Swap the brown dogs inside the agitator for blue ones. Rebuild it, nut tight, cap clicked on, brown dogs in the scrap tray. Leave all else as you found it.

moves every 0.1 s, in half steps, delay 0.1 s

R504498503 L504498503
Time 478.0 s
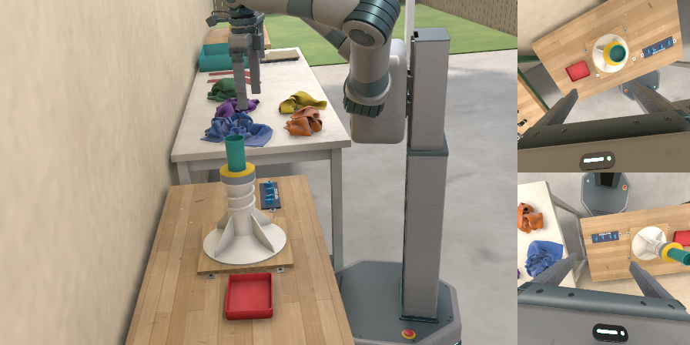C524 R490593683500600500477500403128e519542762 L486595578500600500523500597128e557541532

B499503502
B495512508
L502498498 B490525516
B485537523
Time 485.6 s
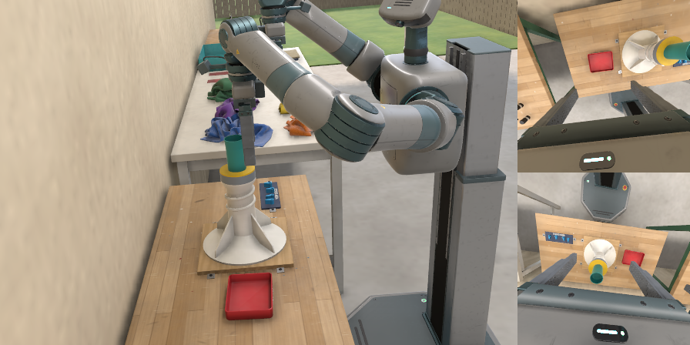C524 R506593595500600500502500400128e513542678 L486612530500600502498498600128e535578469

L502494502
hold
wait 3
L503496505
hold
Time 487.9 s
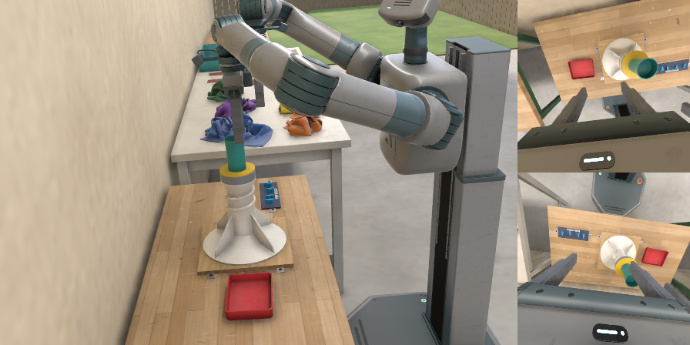C524 R490612633500600500503500400128e513561716 L477616572501600500498500600082e514564501

R445564632 L473530634e443504615
R448562626 L479542608
R454556615 L485552579
R463546592 L494562542
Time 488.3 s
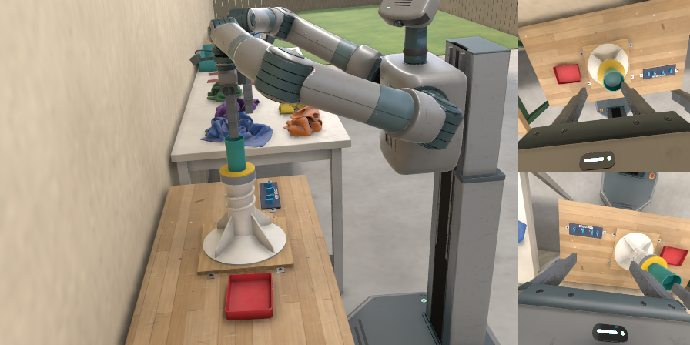C524 R480624656501600499503499400128e518573733 L473622594501600499498501600082e506565518

R472532567 L498566516
R485518538e511516522 L502560500
R494508517 L503548496
L503530496
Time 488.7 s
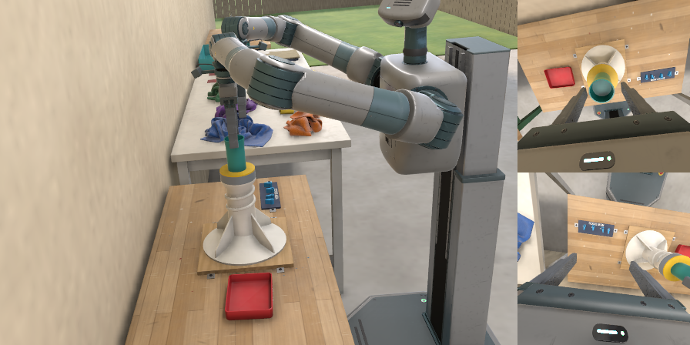C524 R476629668501600500503500400128e521577738 L472633598500600500498500600082e504571519

L502516498
hold
hold
R502498498
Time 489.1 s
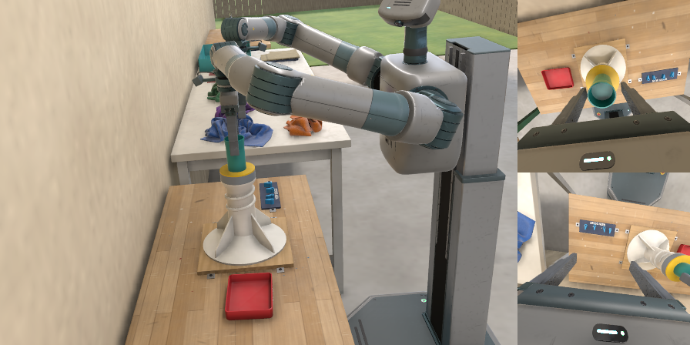C524 R476630668500600500502500400128e521577738 L472636598500600500498500600082e503572519

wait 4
R505496497 L503498494
hold
L503498494
hold
hold
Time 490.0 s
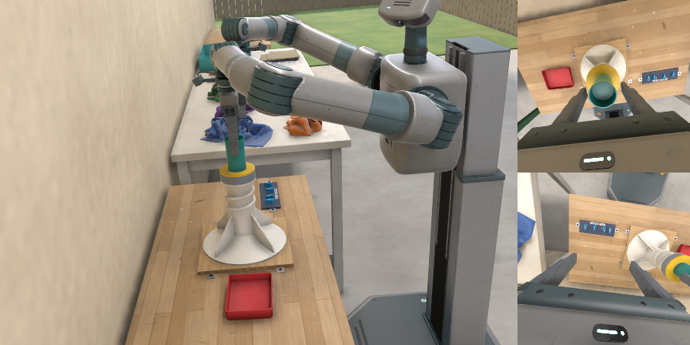C524 R476629668500600500502500400128e521577738 L472636598500600500498500600082e503572518

hold
R502498498500500500460 L502498498500500500473
R502498498500500500460
R502498498500500500460
R502498498500500502460
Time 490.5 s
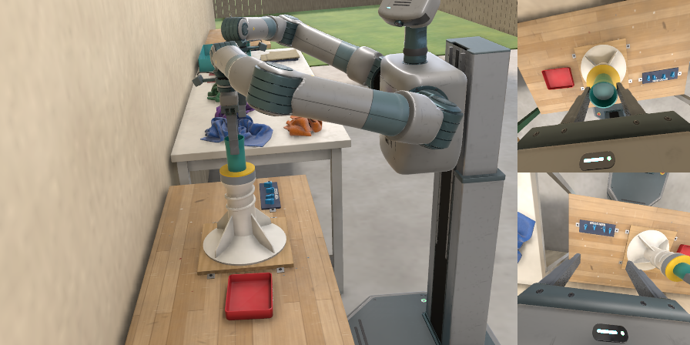C524 R476630668500600500502500400088e521577738 L472636598500600500498500600058e503572518

R502498498500500502460
R502496498500500500479 L502498498500500500496
hold
hold
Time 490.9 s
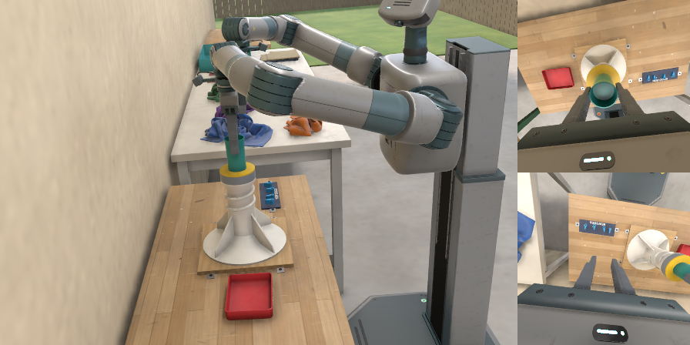C524 R476629668500600500502500400036e521577738 L472636598500600500498500600058e503572518

L502492498
L503474496
L503450494
L503424494
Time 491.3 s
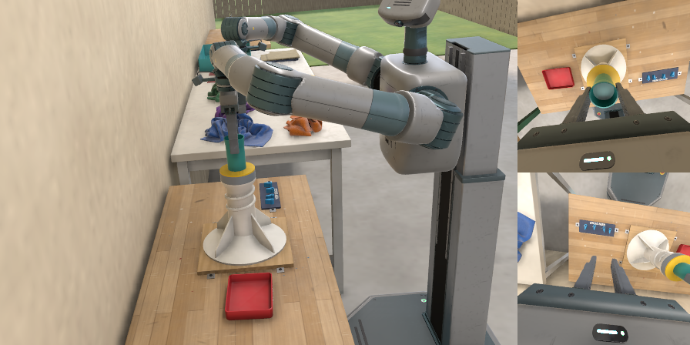C524 R476629668500600500502500400036e521577738 L472634597500600500498500600058e504570518

L503408494e516454512
L499402492
L491416479
L478442453
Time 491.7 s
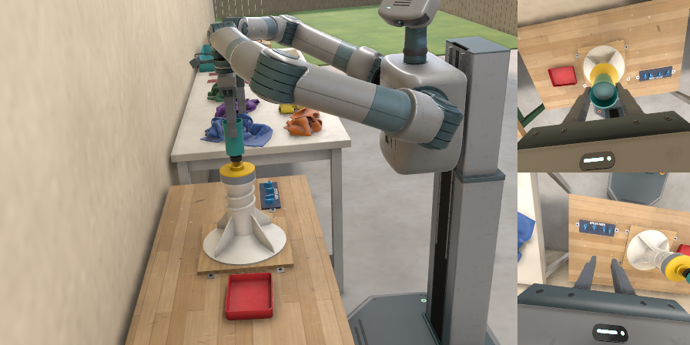C524 R476629668500600500502500400036e521577738 L472619597500600500498500600058e507563520

R501498490 L465472422
R502498470 L450500396
R502496444 L444530383e509534437
R500496415 L444560383
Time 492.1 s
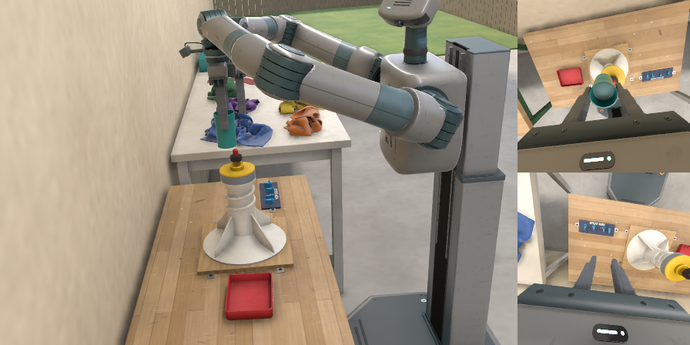C524 R476629666500600500502500400036e519576736 L465615584500600500498500600058e509565511

R499494391 L450588394
R499494367e442474397 L456610409
R497494350500500502500e440472380 L463622422
R498494342e442472367 L468628429
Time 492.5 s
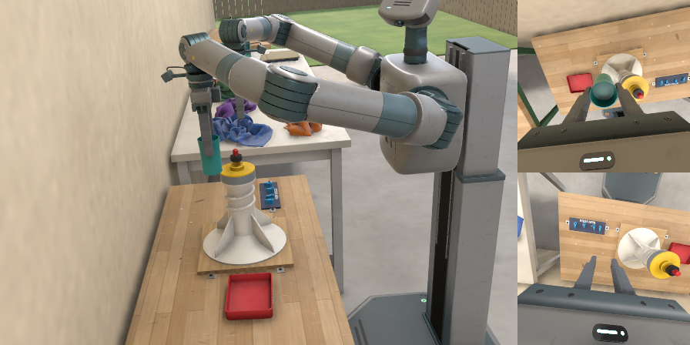C524 R475629647500600500502500400036e509572720 L455630566501600500498500600058e509576500

R498494340e445480359 L469630433
R498494340e452484354 L471632435
R498498344e460492355 L470632437
R499506352e467498360 L470632437
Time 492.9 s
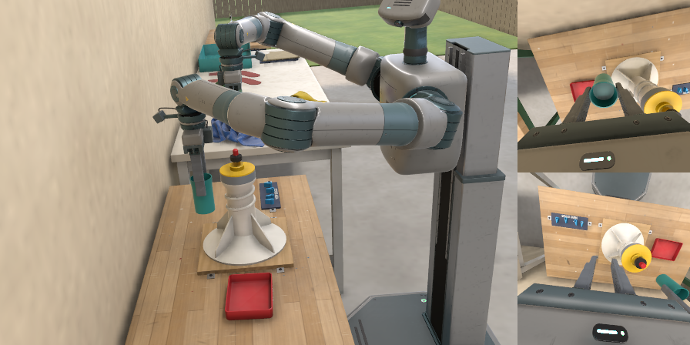C524 R474628623500600501502501400036e502569702 L450650556501600500498500600058e509586495

R500518375 L470632439
R501534409 L470632441
R501546448 L473632446e497572493
R501548476 L480630457e494568501
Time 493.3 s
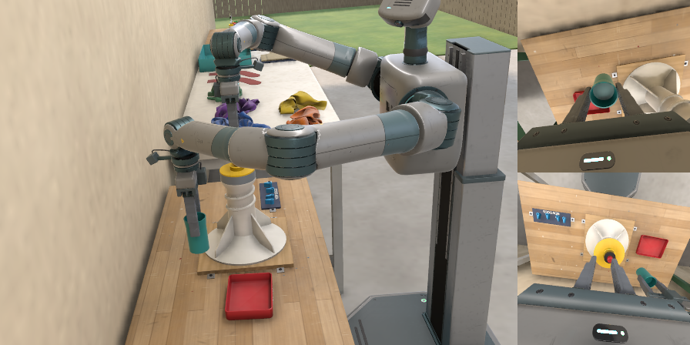C524 R473632599500600501502501400036e497570679 L444676544501600500498500600058e510602491

R501540494 L486620470e493562505
R502524500 L494600485
L499576494
R504502503 L502552500
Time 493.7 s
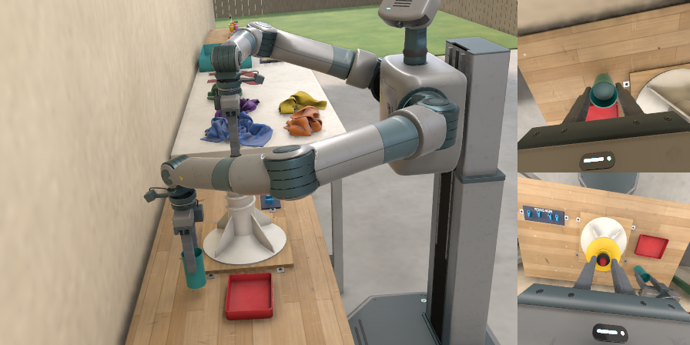C524 R472638597500600500502500400036e496573679 L441697539501600500498500600058e509611491

L502532502
hold
hold
hold
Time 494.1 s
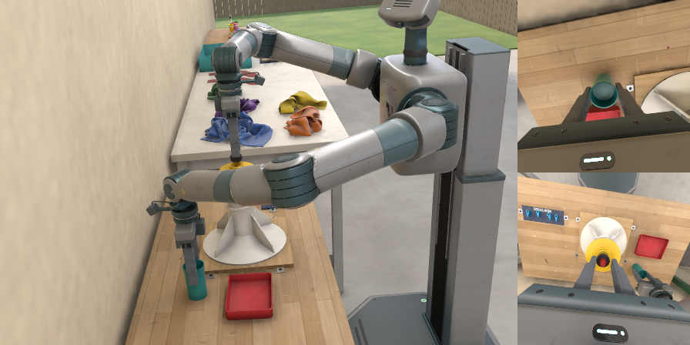C524 R473639597500600500503500400036e496574679 L441702539500600500498500600058e509613491

hold
hold
R501500504
R501500506
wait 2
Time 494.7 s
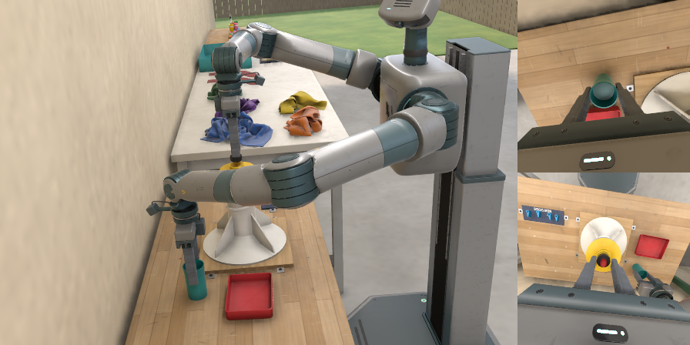C524 R472639597500600500503500400036e496574679 L441702539500600500498500600058e509614491

hold
R502498502500500500464 L502500502500500500524
hold
hold
hold
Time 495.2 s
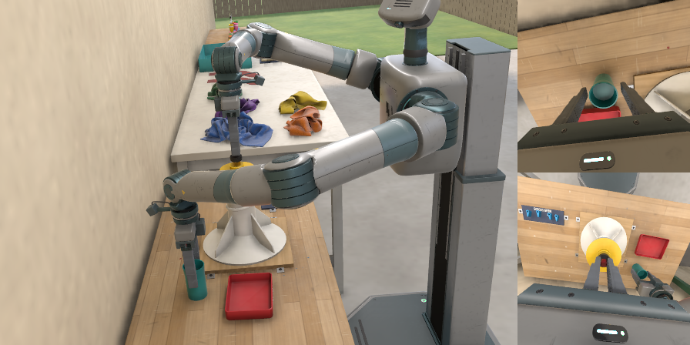C524 R472639597500600500503500400015e496574679 L441703539500600500498500600082e509614492

hold
R501492504 L502482500
R503486505 L502462500
R503478507 L504436503500502500500
R503468507 L505416505500504500500
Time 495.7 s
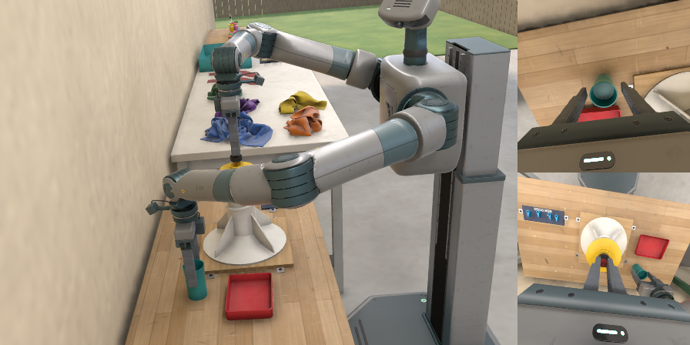C524 R472639597500600500503500400015e496574679 L441699539500600500498500600082e509611491

R503452508 L508404513500520500500e500450502
R501448508 L513404522498542500500
R489454523 L517406535498570500500
R472466542 L524410546500594500500
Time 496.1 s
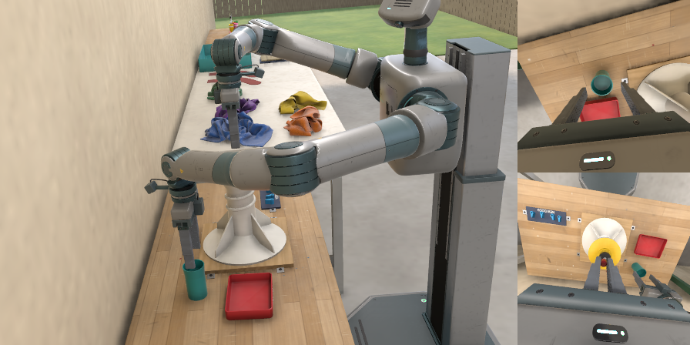C524 R472631598500600500503500400015e497570680 L442684541500600500513500599082e510603490

R454496570e501508547 L529408553500608500500
R441524591 L530410557500616500500
R435558600 L530410559500618500500e491460521
R436584598 L530414557498620498500e490460525
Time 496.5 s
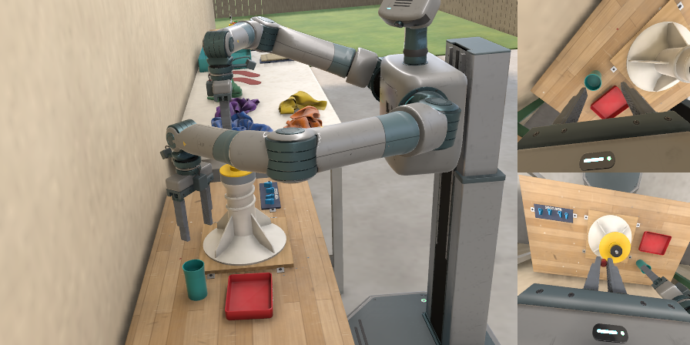C524 R464631610500600500503500400015e498573690 L447669550499600500569500572082e509596492

R441602591 L530412557500620498500e488462529
R448614582 L530412557500620498500e488464531
R451620576 L532412557500620500500e487464533
R453622574 L532414557500618500500e490466531
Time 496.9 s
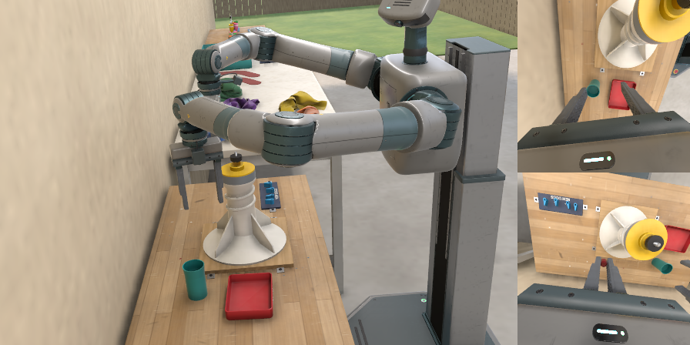C524 R454649625500600500503500400015e497584700 L452654559500600500600500509082e508589496

R453624574 L532420557500618500500e487470535
R453624572 L530428557500620500500e487474535
R453624572 L531436555500620500500e485482536
R454624570 L530444557500620500500e485484538
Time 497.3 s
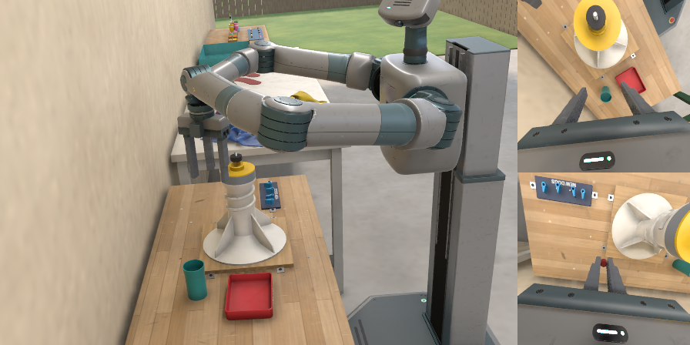C524 R447668636500600500503500400015e497594705 L456642567500600500586500450082e507585500

R454624570 L533454555500618498500e485490536
R456626567 L532462557500620498500e482494540
R462626557 L531470555500620500500e483500538
R469626546 L530478557500620500500e480504542
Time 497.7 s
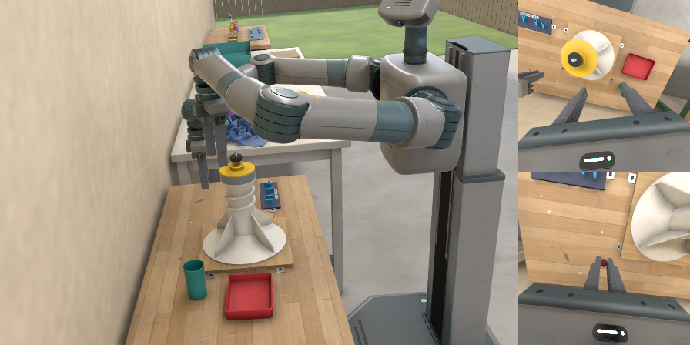C524 R438693649501600500503500400015e497610709 L462633578500600500524500403082e504582507

R482612530 L531484555500618500500e480510540
R492592515 L533490555500618500500e480510540
R499566504 L531492553500618500500e480512542
R502544500 L531494553500616498500e482512540
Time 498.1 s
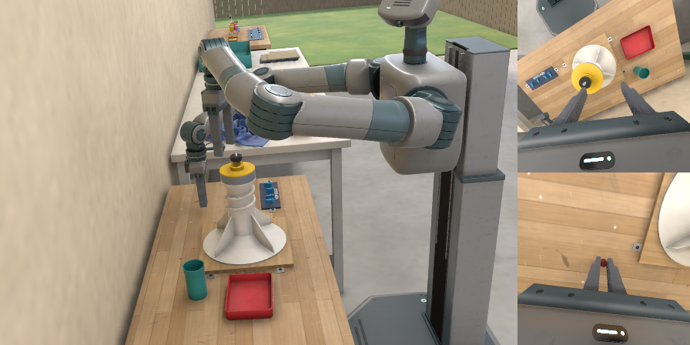C524 R435712655500600500502500400015e497620708 L467631588500600500455499411082e502583513

R502524498 L528502548500604498500
L524518542500586498500
L516538527502560500500
L510558514502534500500
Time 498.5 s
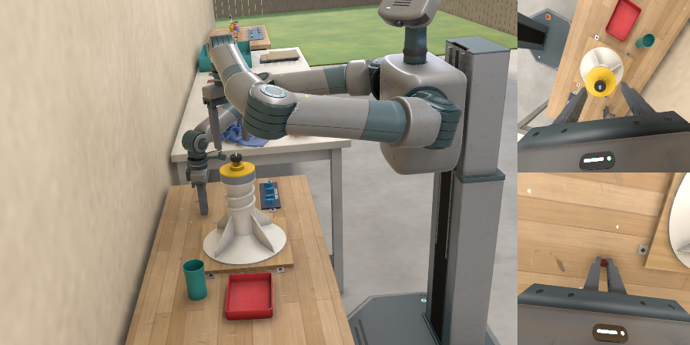C524 R435716655500600500503500400015e497622707 L471632596500600500413500451082e499586519

L506562503
L504556501
L502536500
L502520500
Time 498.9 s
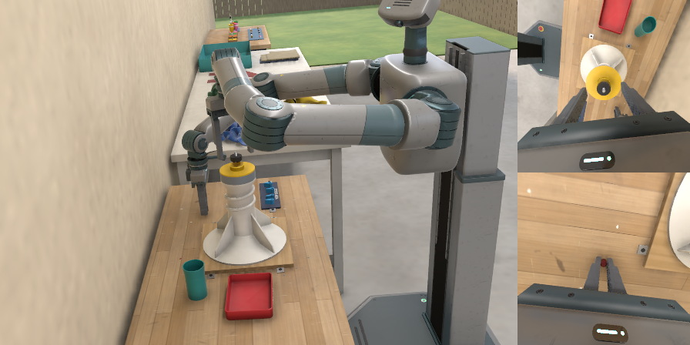C524 R435716655500600500503500400015e497622707 L472642597500600500408500460082e498593518

hold
hold
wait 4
R502498498
hold
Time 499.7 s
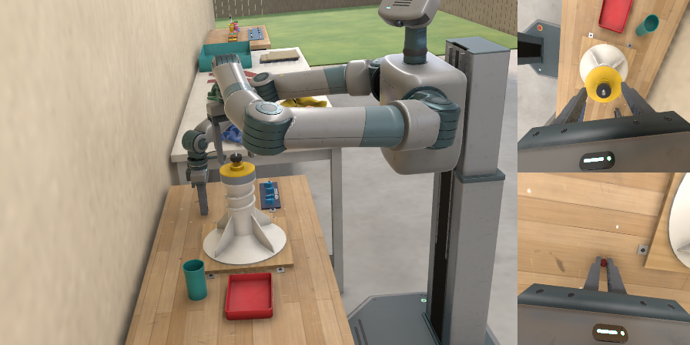C524 R435716655500600500503500400015e497622707 L472644597500600500409500460082e498593518

hold
R502498498500500500521 L502498498500500500460
L502498498500500500460
L502498498500500500460
L502498500500500500460
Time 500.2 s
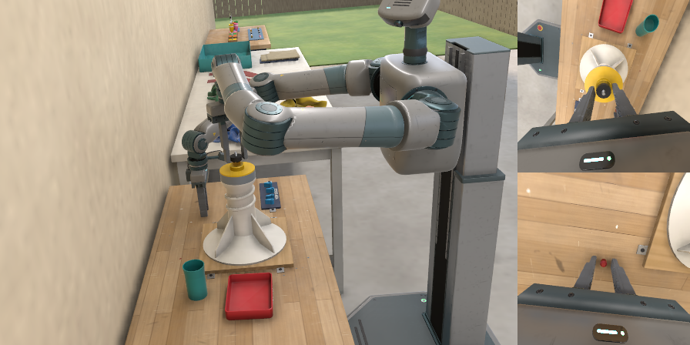C524 R435716654500600500503500400036e497622707 L472644597500600500408500460033e498593518

L502498500500500500490
L502498500500500500490
R502492500 L502498500500486500490e499494504
R502476500 L502498500500442500500
R504452501 L502498500500398500500e504476501
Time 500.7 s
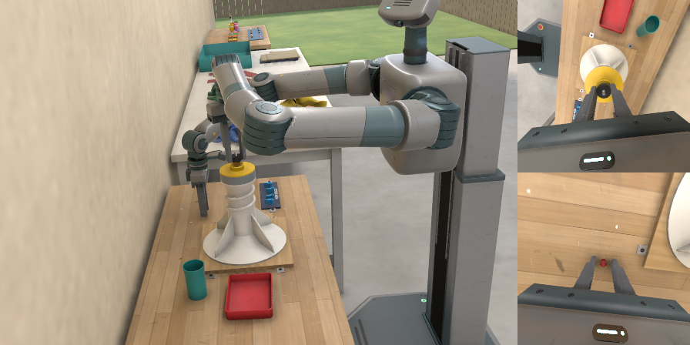C524 R435715654500600500503500400036e497621707 L472644597500600500413500451032e498592518

R508424501 L502498500500368500500e510452497
R516400504 L502498500500358500500
R533378511 L500498500500354500500e510456499
R550368517 L500496498500352500500
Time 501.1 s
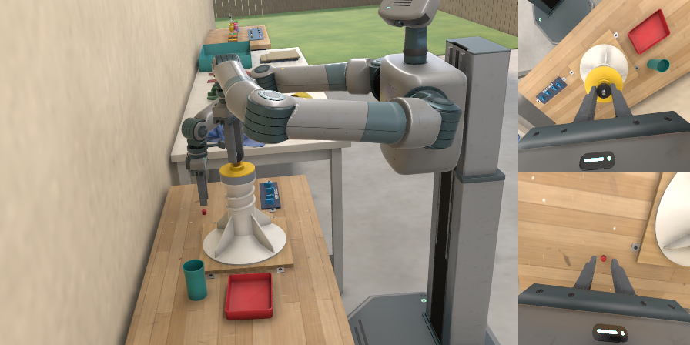C524 R437700655499600500503500400036e498612712 L472644597500600500475501403032e500585517

R566362521 L500496498498352500500
R573362524 L500496498498352500500e505476505
R577362525 L500496498498354500500
R579364525e539426552 L500496498498356500500e507470507
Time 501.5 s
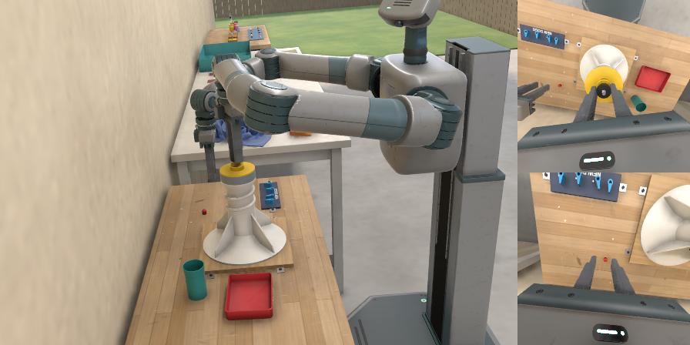C524 R448677659499600500503500400036e504599723 L472644597500600501558500418032e501580517

R577372525e538430546 L501496496498362500500e503480507
R573376524e539432540 L501496496498366500500
R574376523 L501496496498364500500
R574370523 L503496496498360500500
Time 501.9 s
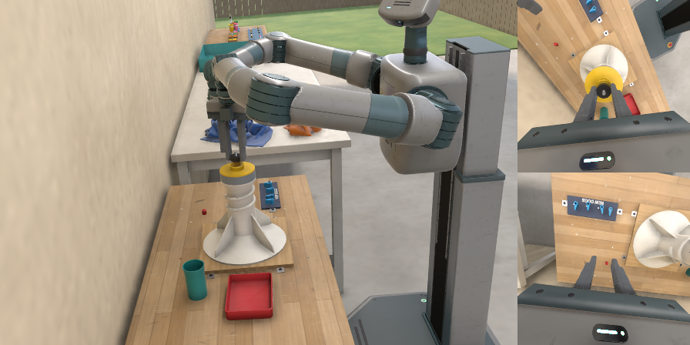C524 R461655663499600500503500400036e512587732 L472644598500600501599500486032e502576517

R574372523 L503494496498356500500
R570380522 L503494496498354500500e507472509
R560400517 L503494496500354500500
R547422513 L505494497500352500500e510464512
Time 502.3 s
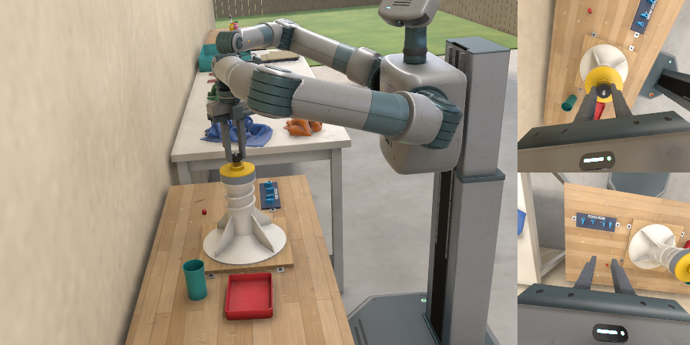C524 R471637667499600500503500400036e518580736 L472644597500600500582500557032e503573518

R529452506 L505494497500354500500
R516476502 L505494497500354500500e512460514
L505494497500354500500
R504496499 L505494497500352500500e514458516
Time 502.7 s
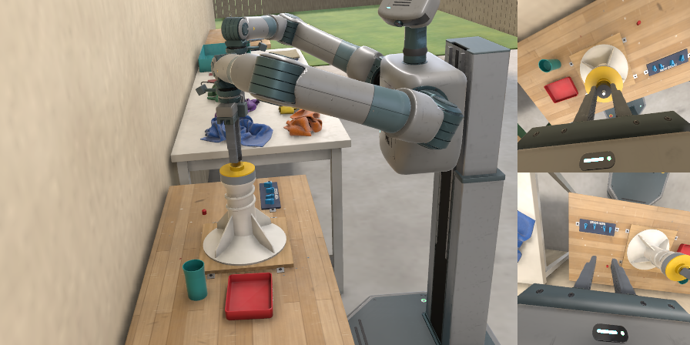C524 R475629668500600500503500400036e522576738 L472644597500600500510500599032e505567519

L504494499500352500500
L504492499500354500500e517456521
L504492499500354500500e519456523
L504492499500354500500e521454525
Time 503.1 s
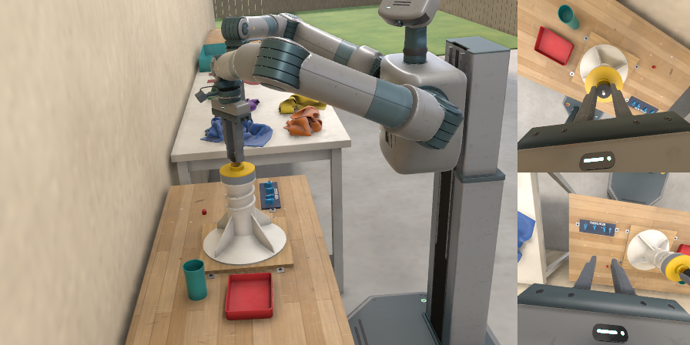C524 R476629668500600500503500400036e522576738 L472644597500600500423500564032e509558522

L504492501500354500500e524446532
L504492501500356500500e527442538
L504492501500374500500e525448538
L504492501500398500500e536432558
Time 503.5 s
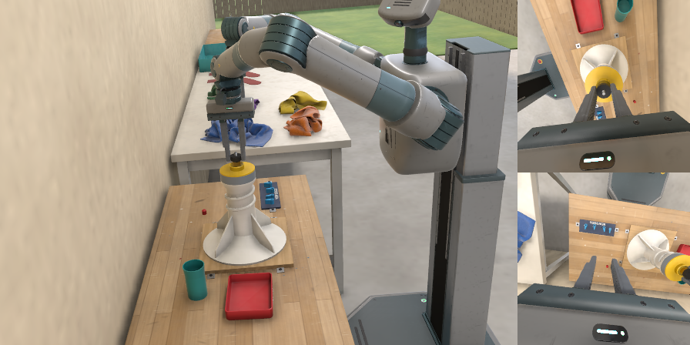C524 R476629668500600500503500400036e522576738 L472643597500600500401500486032e514548528

L506494501500418500500e557406597
L504492501500428500500e571396629
L502492500500448502500e555426609
Le529464565
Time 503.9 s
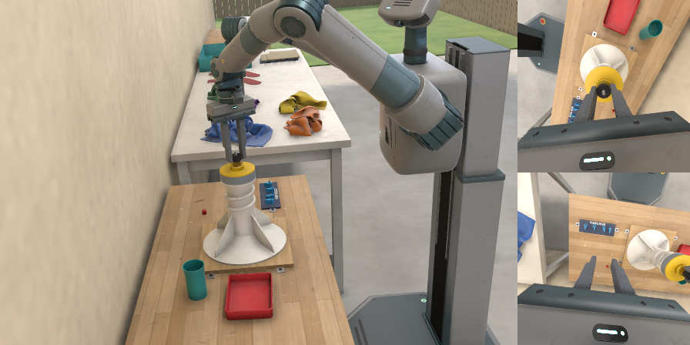C524 R476629668500600500503500400036e521576738 L472643597500600501417501445032e524533544

L502492498498490502500
hold
hold
hold
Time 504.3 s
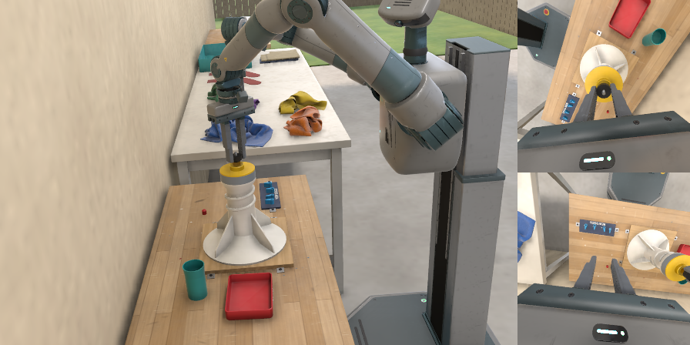C524 R476629668500600500503500400036e521576738 L472643597500600500419500441032e526531547

L502492500
hold
R505496497
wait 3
L502492500500500500514
hold
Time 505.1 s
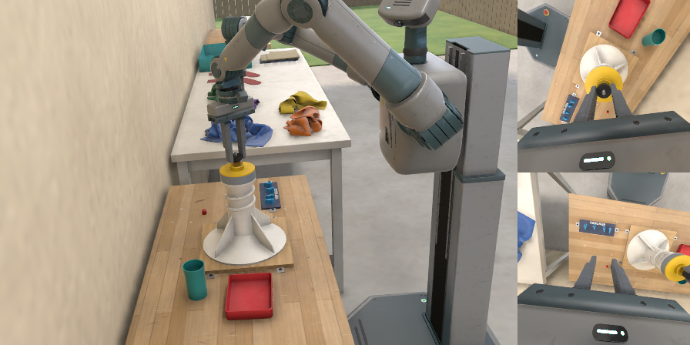C524 R476629668500600500503500400036e521576738 L472643597500600500419500441032e526531548

hold
hold
L503500496500506500500
L503500496500544500500e467538449
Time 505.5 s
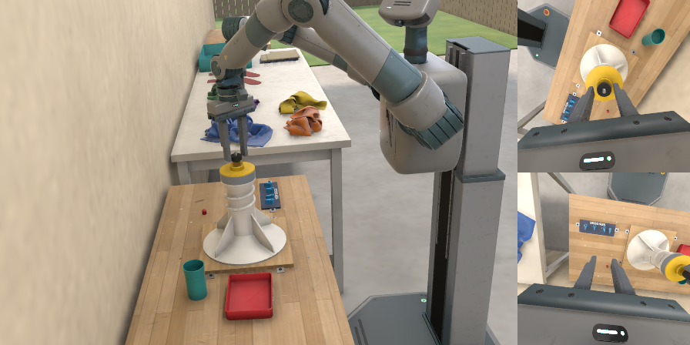C524 R476629668500600500503500400036e521576738 L472643598500600500419500441046e526531547

L503500496500590500500e451560418
L501500496500626500500
L501500496502640500500e445580418
L502498498502644500500
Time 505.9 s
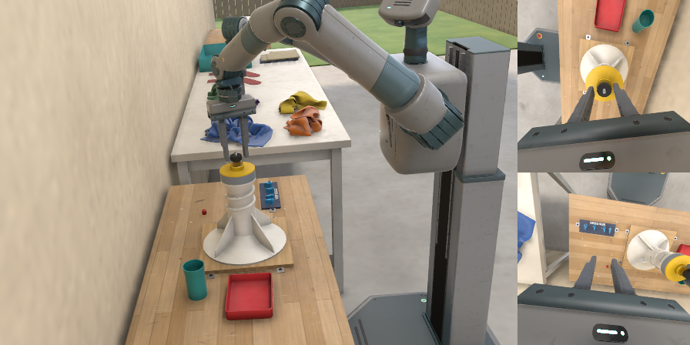C524 R476629668500600500503500400036e521576738 L472643597500600500401500489046e518540534

L502498498500646500500
L502498498500646500500
L502500498500646500500e468560467
L502500498500646500500
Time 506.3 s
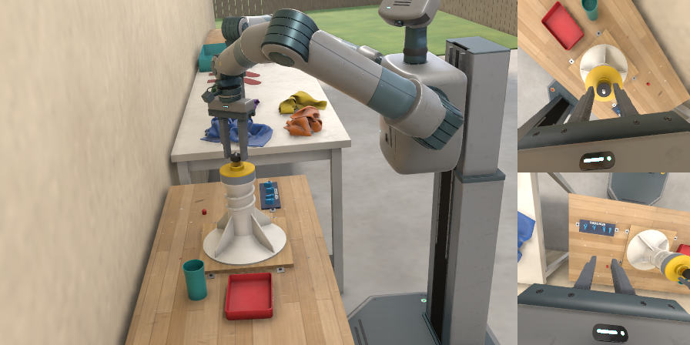C524 R476629668500600500503500400036e521576738 L472643597500600500427500569046e512552525

L503500496500646500500e475552478
L502500498500646500500
L502500498500646500500e478548485
L502500498500646500500
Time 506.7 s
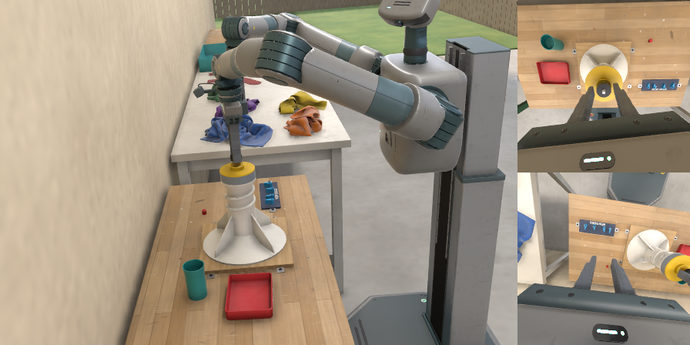C524 R476629668500600500503500400036e521576738 L472643597500600500505500600046e508560521

L502498498500646500500e481544491
L502498498500646500500
L502498498500646500500e485540494
L502500498500646500500
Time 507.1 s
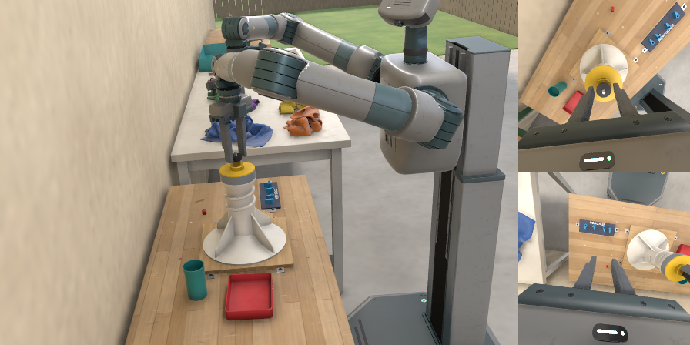C524 R476629668500600500503500400036e521576738 L472643597500600500579500561046e505567519

L502500498500646500500
L502500498500646500500e486538498
L502498498500646500500
L502498498500646500500
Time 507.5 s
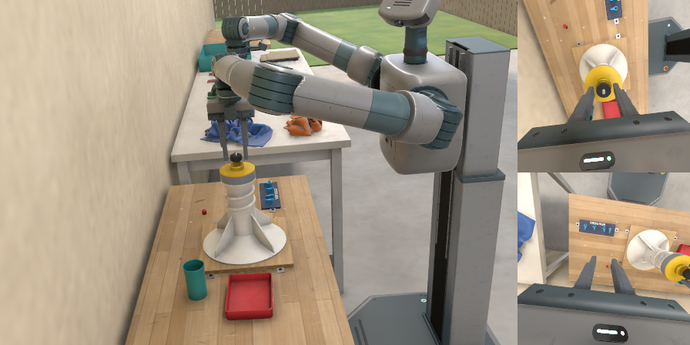C524 R476629668500600500503500400036e521576738 L472643597500600500598500479046e503574518

L502498500500646500500e488534500
L502500500500642500500e492520503
L502500498500636500500e496510501
L502500498500634500500
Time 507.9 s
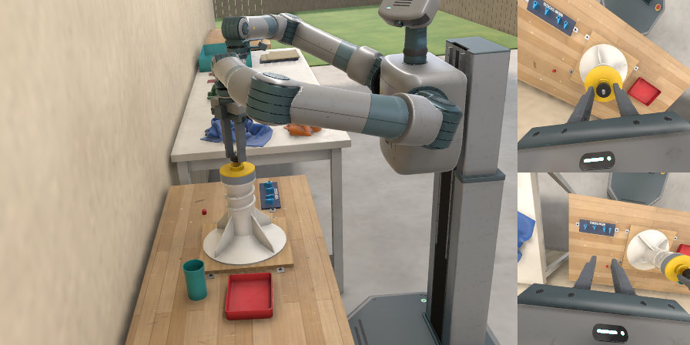C524 R476629668500600500503500400036e521576738 L472643597500600500549500413046e502577518

L502500498500638500500
L502500498502642500500e492530497
L502498498502644500500
L502498498500646500500
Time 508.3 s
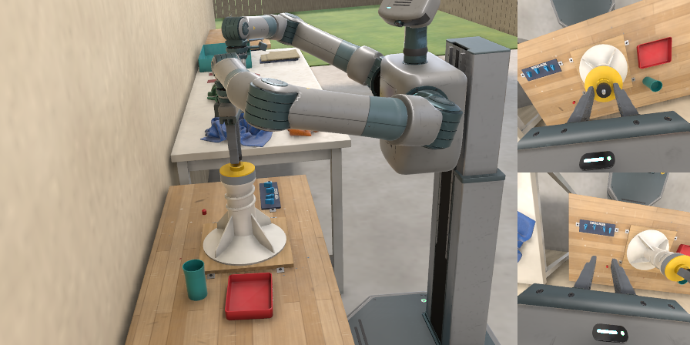C524 R476629668500600500503500400036e521576738 L472644597500600500469500405046e501582517

L502498498500646500500e492528503
L502500498500616500500
L502498498500570500500
hold
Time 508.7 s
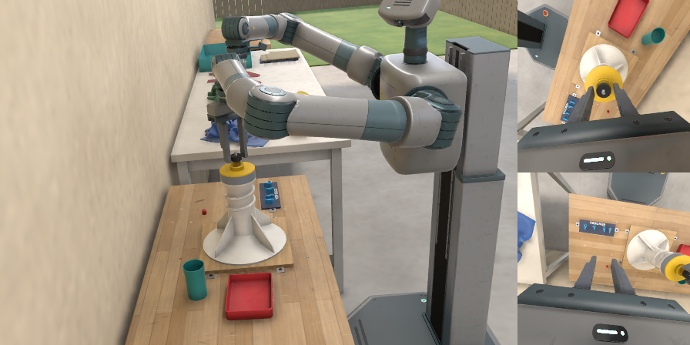C524 R476629668500600500503500400036e521576738 L472643597500600500411500453046e500585517

hold
hold
hold
L502500498500500500460
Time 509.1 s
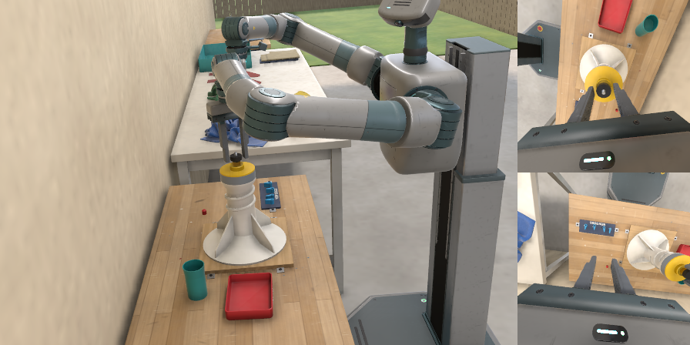C524 R476629668500600500503500400036e521576738 L472643597500600500408500460046e500585517

L502500498500500500460
L502500498500500500467
hold
L502498498500488500500
L502498498500446500500
